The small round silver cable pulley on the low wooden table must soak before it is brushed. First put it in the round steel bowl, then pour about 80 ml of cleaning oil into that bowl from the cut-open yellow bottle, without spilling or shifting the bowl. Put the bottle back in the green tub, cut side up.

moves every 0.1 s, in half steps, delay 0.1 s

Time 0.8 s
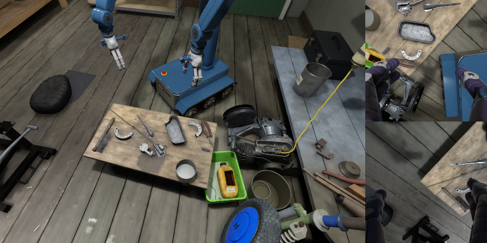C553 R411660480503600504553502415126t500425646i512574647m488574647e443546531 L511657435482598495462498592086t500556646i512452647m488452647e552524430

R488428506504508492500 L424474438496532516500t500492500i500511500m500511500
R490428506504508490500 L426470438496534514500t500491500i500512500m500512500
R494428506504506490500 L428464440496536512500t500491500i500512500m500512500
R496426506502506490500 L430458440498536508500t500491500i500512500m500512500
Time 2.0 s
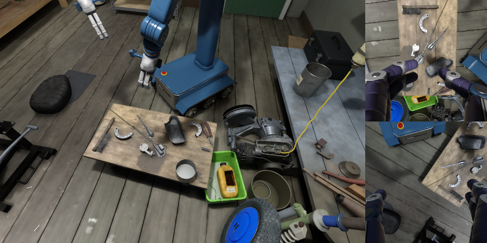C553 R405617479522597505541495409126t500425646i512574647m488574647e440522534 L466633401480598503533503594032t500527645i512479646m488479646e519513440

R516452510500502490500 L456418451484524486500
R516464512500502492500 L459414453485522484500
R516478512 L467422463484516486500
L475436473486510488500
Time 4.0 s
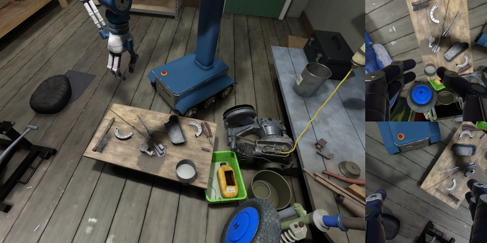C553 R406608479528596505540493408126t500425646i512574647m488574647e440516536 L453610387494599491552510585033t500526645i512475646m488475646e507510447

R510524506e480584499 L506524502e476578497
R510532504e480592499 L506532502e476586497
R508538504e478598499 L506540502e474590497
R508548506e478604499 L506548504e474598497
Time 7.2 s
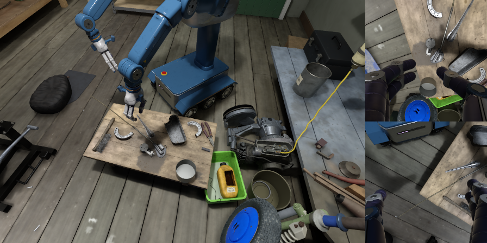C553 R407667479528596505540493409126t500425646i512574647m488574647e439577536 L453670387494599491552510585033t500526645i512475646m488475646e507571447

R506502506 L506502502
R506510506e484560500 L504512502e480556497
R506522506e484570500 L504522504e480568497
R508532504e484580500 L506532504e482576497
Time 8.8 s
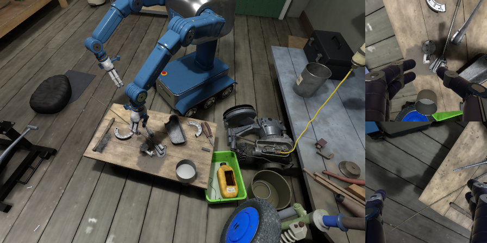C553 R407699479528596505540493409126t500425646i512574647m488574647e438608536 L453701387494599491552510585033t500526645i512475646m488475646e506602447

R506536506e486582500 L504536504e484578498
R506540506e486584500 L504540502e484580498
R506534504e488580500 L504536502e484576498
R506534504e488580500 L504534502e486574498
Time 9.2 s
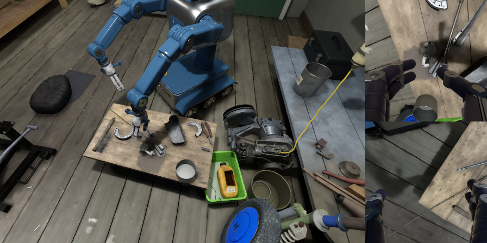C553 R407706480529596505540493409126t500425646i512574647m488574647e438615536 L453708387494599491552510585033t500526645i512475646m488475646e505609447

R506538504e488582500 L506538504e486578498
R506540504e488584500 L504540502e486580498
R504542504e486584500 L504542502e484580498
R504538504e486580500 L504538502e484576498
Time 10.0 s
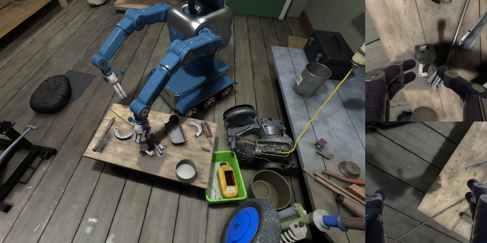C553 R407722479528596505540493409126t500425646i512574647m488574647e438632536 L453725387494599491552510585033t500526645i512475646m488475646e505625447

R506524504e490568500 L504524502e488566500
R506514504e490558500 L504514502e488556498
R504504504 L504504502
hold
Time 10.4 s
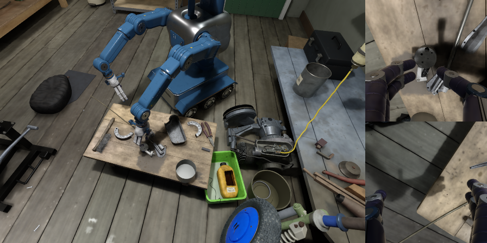C553 R407727479528596505540493409126t500425646i512574647m488574647e439639536 L453730387494599491552510585033t500526645i512475646m488475646e506632447

hold
hold
hold
L514512488500502500500t500495500i500504500m500504500
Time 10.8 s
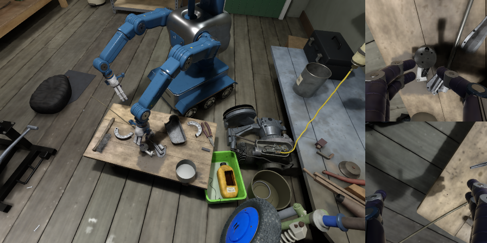C553 R407727479528596505540493409126t500425646i512574647m488574647e438639536 L453730387494599491552510585033t500526645i512475646m488475646e506632447

L525526473502504500500
L533544461502506498500i500504500m500504500
L533552461502506498500t500496498i500503499m500503499
L525552475t500499500i500499500m500499500
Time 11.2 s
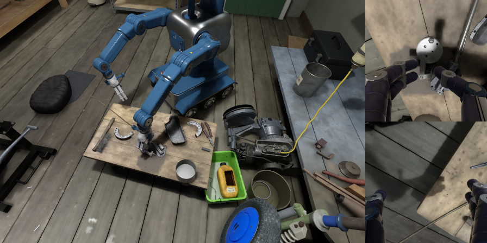C553 R407727479528596505540493409126t500425646i512574647m488574647e438639536 L458736381495600493555509583024t500521645i512479646m488479646e507639444

L510540492500502500500t500495499i500503499m500503499
L504524502t500492498i500506499m500506499
L504514506t500490497i500508498m500508498
L506504506t500505502i500499501m500499501
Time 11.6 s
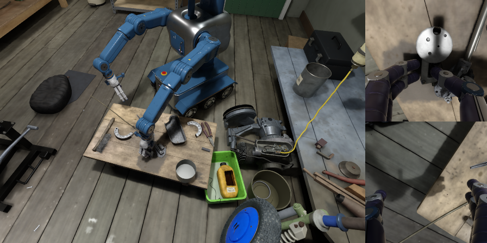C553 R407727479528596505540493409126t500425646i512574647m488574647e438639536 L459744378495600494556508582014t500514643i512483645m488483645e506650443

hold
Lt500509503i500495502m500495502
Lt500496501i500503501m500503501
Lt500494500
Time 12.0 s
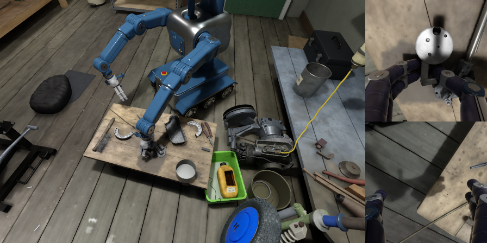C553 R407727479528596505540493409126t500425646i512574647m488574647e438639536 L459745378495600494556508582022t500520646i512481647m488481647e506650443

Lt500493500i500506500m500506500
Lt500494500i500506500m500506500
Lt500494500i500506500m500506500
Lt500498499i500502499m500502499
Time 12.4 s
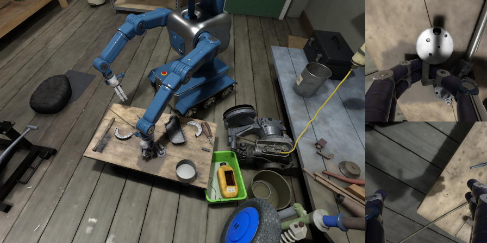C553 R407727479528596505540493409126t500425646i512574647m488574647e438639536 L459745378495600494556508582009t500513647i512487648m488487648e506650443

Lt500490495i500507496m500507496
Lt500483491i500513494m500513494
Lt500478488i500517492m500517492
hold
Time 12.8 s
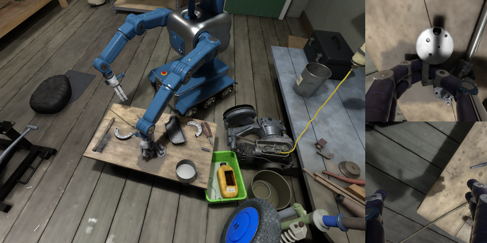C553 R407727479528596505540493409126t500425646i512574647m488574647e438639536 L459745378495600494556508582007t500511645i512487647m488487647e506650443

hold
hold
hold
L504494504
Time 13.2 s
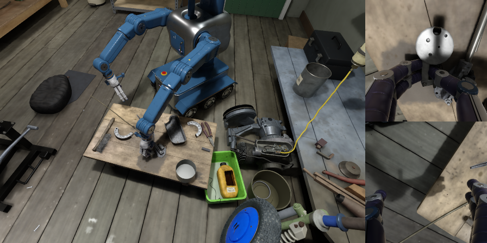C553 R407727479528596505540493409126t500425646i512574647m488574647e438639536 L459745378495600494556508582006t500511645i512488646m488488646e506650443

hold
hold
hold
L508480508
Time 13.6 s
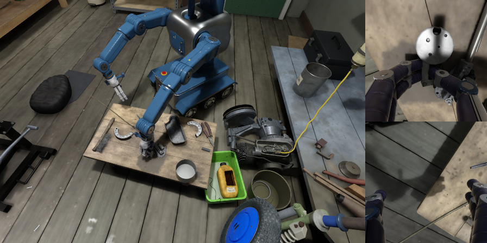C553 R407727479528596505540493409126t500425646i512574647m488574647e438639536 L459745378495600494556508582006t500511645i512488646m488488646e506651443

L510462510
L514440510500500500500
L518428507502502500500
L532428495500510498500
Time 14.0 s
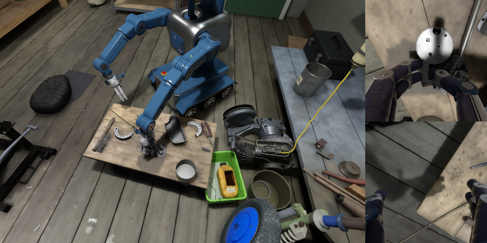C553 R407727479529596505540493409126t500425646i512574647m488574647e438639536 L461735379495600494557508582006t500511645i512488646m488488646e509640443

L547434483496516496500
L563446468492524494500
L575454456490528492500
L584462449490532490500
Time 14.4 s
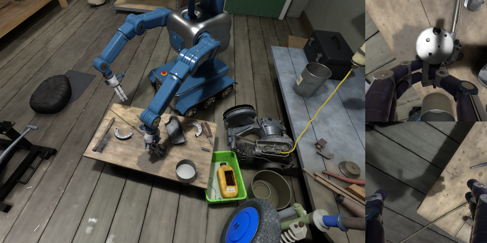C553 R407727479529596505540493409126t500425646i512574647m488574647e438639536 L472724372497599490569509571006t500511645i512488646m488488646e517632441

L584466447490534490500
L584470447490534492500
L586474447490536492500
L588482449490536490500
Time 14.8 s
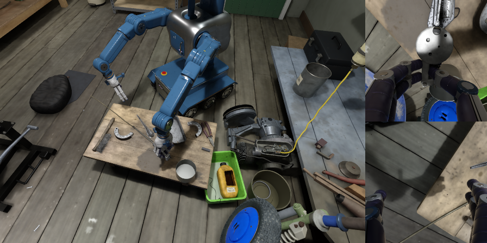C553 R407727479528596505540493409126t500425646i512574647m488574647e438639536 L489718360500599484585509551006t500511645i512488646m488488646e527631437

L586488451490534490500
L586496453488532490500
L583500457488530490500
L571504466492526492500
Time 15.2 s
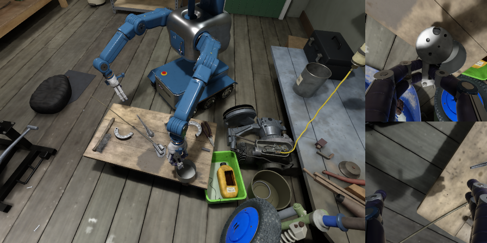C553 R407727479528596505540493409126t500425646i512574647m488574647e438639536 L505718349502597476596505529006t500511645i512488646m488488646e537633434

L553502476494520494500
L528500491
L512496500
hold
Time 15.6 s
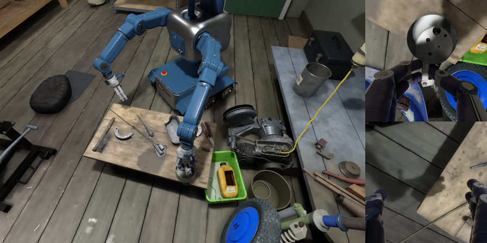C553 R407727479528596505540493409126t500425646i512574647m488574647e438639536 L512719345502597474598503520006t500511645i512488646m488488646e540635433

hold
hold
hold
L506504508494500496500
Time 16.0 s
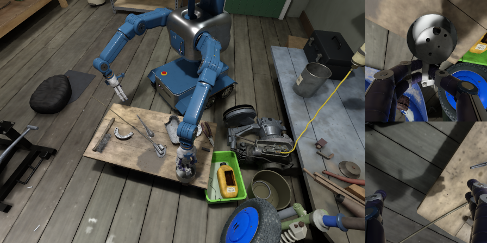C553 R407727479528596505540493409126t500425646i512574647m488574647e438639536 L512719345502596474598503520006t500511645i512488646m488488646e540635433

L506512512484500494500
L504524514476500489500
L502530516470500489500
L499536518470500489500
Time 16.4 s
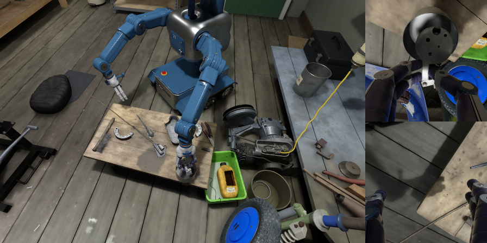C553 R407727479528596505540493409126t500425646i512574647m488574647e438639536 L512723346507592463598500520006t500511645i512488646m488488646e542632434

L499534518474500491500
L502534514
L502534512494500498500
L504530510
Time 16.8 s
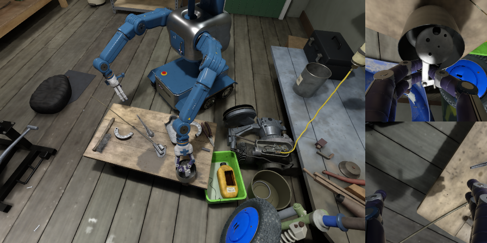C553 R407727479528596505540493409126t500425646i512574647m488574647e438639536 L511732348512585449598498520006t500511645i512488646m488488646e541632434

L504524508
L504514506
L504506506t500485493i500513495m500512496
L504500506t500495498i500505499m500504499
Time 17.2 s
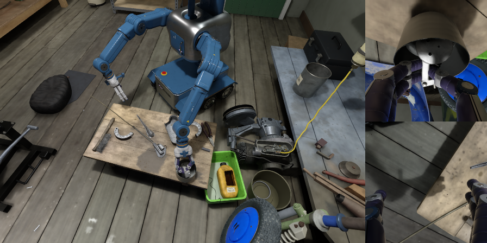C553 R407727479528596505540493409126t500425646i512574647m488574647e438639536 L511736348512585449598498520006t500511645i512488646m488488646e539634433

Lt500501500i500499500m500499500
Lt500503500i500497500m500497500
Lt500504500i500495500m500495500
hold
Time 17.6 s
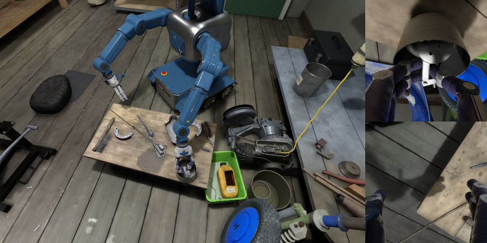C553 R407727479528596505540493409126t500425646i512574647m488574647e438639536 L511736348512585449598498520013t500515646i512484647m488485647e539634433

Li500498500m500499500
Lt500501499
hold
hold
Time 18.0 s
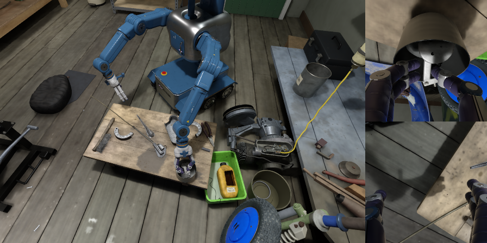C553 R407727479528596505540493409126t500425646i512574647m488574647e438639536 L511736348512585449598498520017t500517645i512482647m488483647e539634433

hold
L502490510
L502482514
L501472520
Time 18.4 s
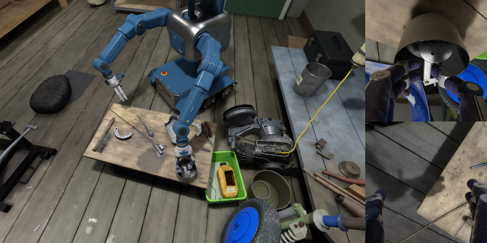C553 R407727479528596505540493409126t500425646i512574647m488574647e438639536 L511735349512585449598498520017t500517645i512482647m488483647e539634433

L503466522502500500500t500507501i500495500m500494500
L513448520504502502500t500519501i500483500m500482500
L529430517506502502500i500483500m500482500
L556432516508500500500t500512500
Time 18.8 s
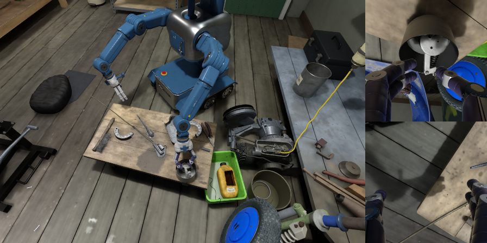C553 R407727479529596505540493409126t500425646i512574647m488574647e438639536 L513725353510586451598499519044t500532646i512470647m488470647e549627435

L577452518512498498500
L593480519518498497500
L601496521520500495500
L603506519522500495500
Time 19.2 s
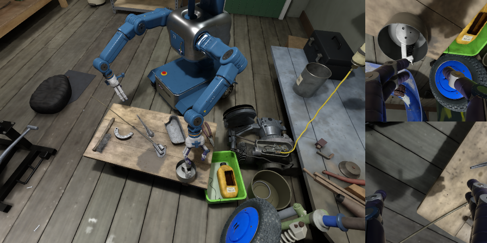C553 R407727479529596505540493409126t500425646i512574647m488574647e438639536 L527719355511591459598496518054t500536646i512465647m488465647e566628436

L602512515522500495500
L602518511522498495500
L602524511522498493500
L600532513520498491500
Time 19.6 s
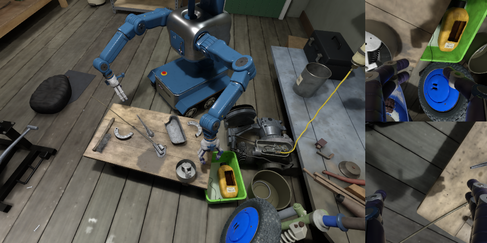C553 R407727479529596505540493409126t500425646i512574647m488574647e438639536 L549724358514596475598490517055t500536646i512465647m488465647e583641438

L592540513516498490500
L580550512510498492500
L572558512506500494500
L558566510502502498500
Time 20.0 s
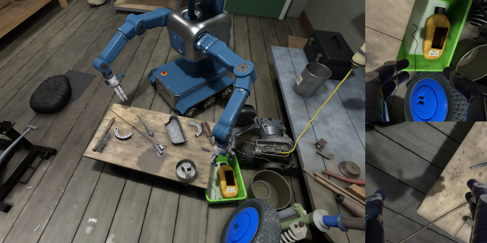C553 R407727479528596505540493409126t500425646i512574647m488574647e438639536 L564735359519597484597484516055t500536646i512465647m488465647e585647438

L544570507496504500500
L532576507492506506500
L526582507490508512500
L522584511486508516500
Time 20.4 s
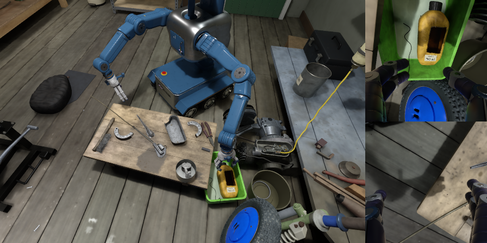C553 R407727479528596505540493409126t500425646i512574647m488574647e438639536 L571752358514597480598488513055t500536646i512465647m488465647e583651436

L518580513483508517500
L518568515486506516500
L518556513488504512500
L512540506
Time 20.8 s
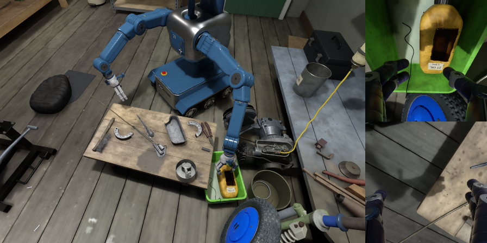C553 R407727479528596505540493409126t500425646i512574647m488574647e438639536 L574768359503595470600499509055t500536646i512465647m488465647e581656435

L504530502496500502500
L498516504
hold
hold
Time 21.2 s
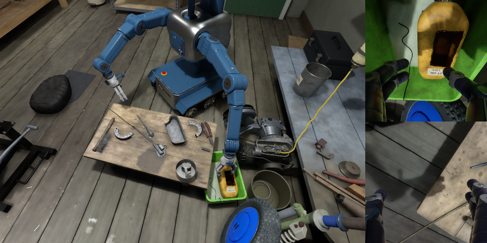C553 R407727479528596505540493409126t500425646i512574647m488574647e438639536 L575773359503595468600500509055t500536646i512465647m488465647e574658433

hold
hold
hold
L502512502498500500500
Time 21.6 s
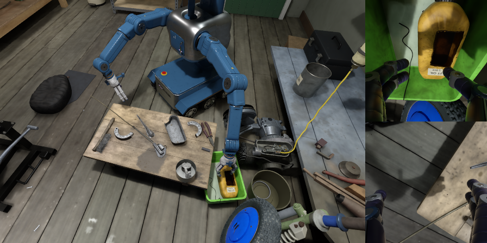C553 R407727479528596505540493409126t500425646i512574647m488574647e438639536 L575773359503595469600500509055t500536646i512465647m488465647e574658433

L502534496496500500500
L502554492494500500500
L500560492494500500500
L498560492494500500500
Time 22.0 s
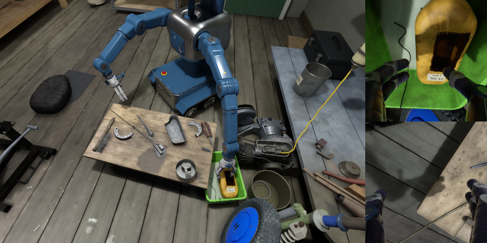C553 R407727479528596505540493409126t500425646i512574647m488574647e438639536 L575782357503594466600500509055t500536646i512465647m488465647e565665431

L496558494494500500500
L490546498
L480528501
L474510501
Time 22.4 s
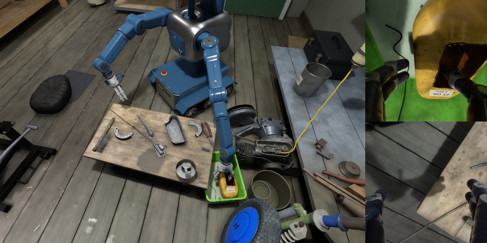C553 R407727479528596505540493409126t500425646i512574647m488574647e438639536 L573794355503593464600500509055t500536646i512465647m488465647e556683433

L474498501
L474496501
L472494501
L470496501
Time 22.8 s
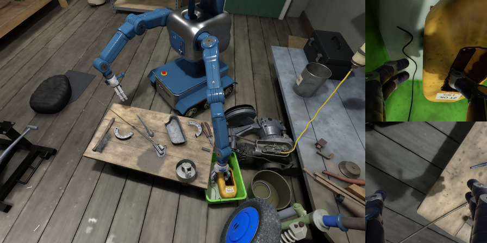C553 R407727479528596505540493409126t500425646i512574647m488574647e438639536 L567794355503593463600500509055t500537646i512465647m488465647e553683433

L470496501
L482492503
L502488506
L516478506
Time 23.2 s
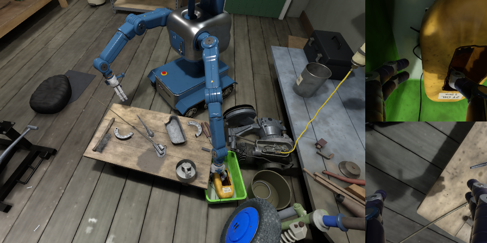C553 R407727479528596505540493409126t500425646i512574647m488574647e438639536 L563793355503593463600500509055t500537646i512465647m488465647e551682433

L518462505
L516454506t500510500i500489500m500490500
L522460509t500522500i500478500m500478500
L530474509t500531500i500473500m500471500
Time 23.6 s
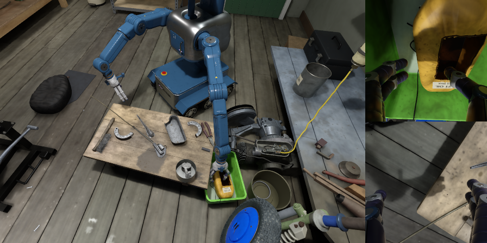C553 R407727479528596505540493409126t500425646i512574647m488574647e438639536 L567786355503593463600500509075t500547646i512455647m488455647e556671430

L536482509502500500500t500521500m500479500
L534484507t500512499i500486499m500486499
L528488507t500506499
L520492507502500500500
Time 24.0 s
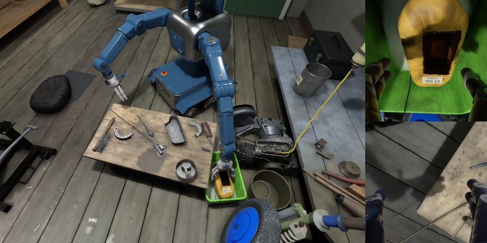C553 R407727479528596505540493409126t500425646i512574647m488574647e438639536 L573783357503593464600500509119t500569646i512433647m488432647e562668431

hold
Lt500499500
Lt500499500
hold
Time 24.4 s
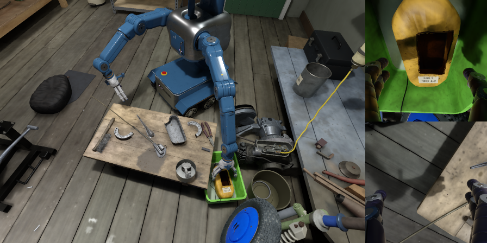C553 R407727479528596505540493409126t500425646i512574647m488574647e438639536 L574783357503594465600500509122t500570646i512431647m488431647e562668431

L502500502
L502510500498498500500
L502522500496496500500
L502536500496494500500
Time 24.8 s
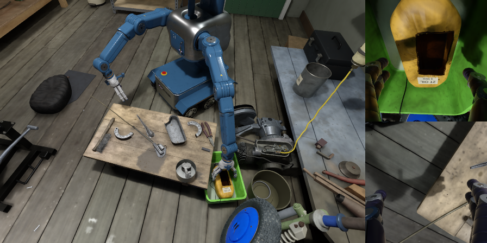C553 R407727479528596505540493409126t500425646i512574647m488574647e438639536 L575786356504593464599500510122t500570645i512431647m488431647e560671431

L504544500496494500500
L502550502496494500500
L502542502494494500500t500495500i500504500m500505500
L502532504496494500500
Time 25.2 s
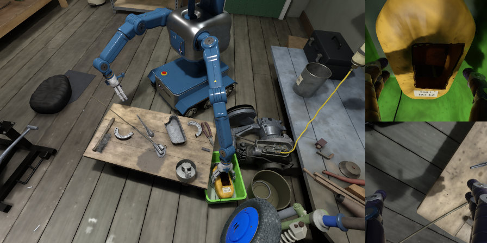C553 R407727479528596505540493409126t500425646i512574647m488574647e438639536 L575795356506592462599500515119t500569646i512432647m488432647e556685434

L502520504t500496500i500504500m500505500
L500508506t500496501i500503501m500503501
L500498506498500500500t500499500i500501500m500501500
Lt500497501i500504501m500504501
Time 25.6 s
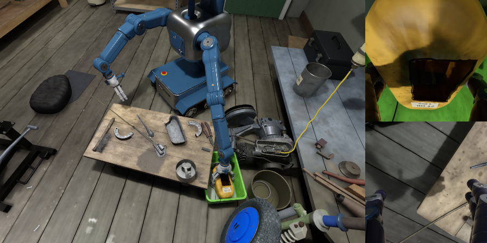C553 R407727479528596505540493409126t500425646i512574647m488574647e438639536 L575799356506592461599500516109t500564646i512437647m488437647e555690436

Lt500500499i500501499m500502499
Lt500490499i500510499m500510499
Lt500490499i500510499m500510499
Lt500491500i500511500m500498500
